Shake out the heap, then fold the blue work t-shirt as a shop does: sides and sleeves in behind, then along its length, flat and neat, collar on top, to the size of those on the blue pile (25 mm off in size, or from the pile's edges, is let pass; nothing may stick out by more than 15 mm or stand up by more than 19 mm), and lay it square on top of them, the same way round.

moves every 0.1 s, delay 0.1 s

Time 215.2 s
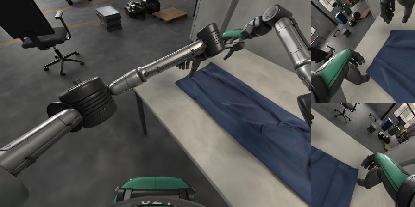C555 R581587388497600505448495585043t515518624i521576625m504576626r488577622l473579609e596554284 L536587355499600505514505401043t515482624i521424625m504424625r487423622l472421609e464558292 E500545

hold
hold
R496507502498499499500 L500507505498500499500e500495502
R492514504496497497500 L501515511495500499500e502491503
R489519506495496496500 L501519515494500499500e505488503
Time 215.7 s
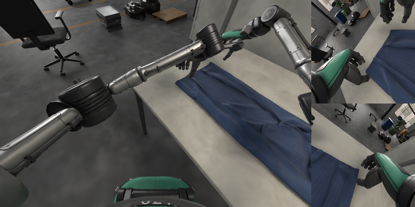C555 R580589388498600503447496585043t515518624i521576625m504576626r488577622l473579609e596553285 L536589357500600503514503401043t515482624i521424625m504424625r487423622l472421609e464557292 E500545

R490519507495497496500 L502519515494501499500e508488502
R490518507495497497500 L501517515495500499500e510487501
R491519505495497497500 L501518513495500499500e511488500
R494521503 L501521508e509493499
R498523501 L500523503e504499499
